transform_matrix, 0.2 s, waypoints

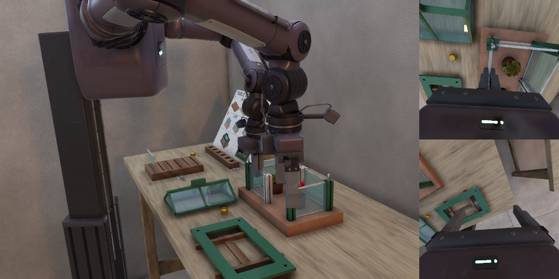R 407 -297 1081, 0 0 -100, 4 -100 0, 110. L 380 142 953, 0 0 -100, 91 40 0, 3. Base. Camera 308 -1023 1391, -6 96 -27, 100 4 -7
right matrix: 0.999 0.043 0.005 0.407 0.043 -0.999 0.004 -0.297 0.005 -0.004 -1.000 1.081; gripper: 0.110
left matrix: -0.405 0.914 -0.002 0.380 0.914 0.405 0.000 0.142 0.001 -0.002 -1.000 0.953; gripper: 0.003
base: 0.000 0.000 0.000

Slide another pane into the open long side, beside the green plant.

right matrix: 0.999 0.043 0.004 0.407 0.043 -0.999 0.005 -0.297 0.004 -0.004 -1.000 1.082
left matrix: -0.406 0.914 -0.001 0.380 0.914 0.405 -0.002 0.142 -0.001 -0.002 -1.000 0.952; gripper: 0.017
